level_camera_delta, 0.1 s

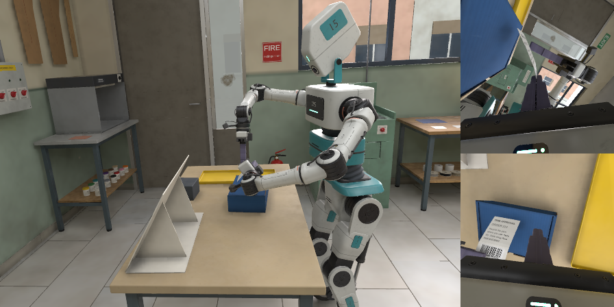R 38 488 1515, -3 98 -21, 15 21 96, 0. L 83 444 1395, 13 0 99, -57 -82 7, 0. Base. Camera 1427, -1 27 96, 100 5 0

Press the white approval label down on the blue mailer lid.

R500500502501500500500 L495505520500503500501 B500500500
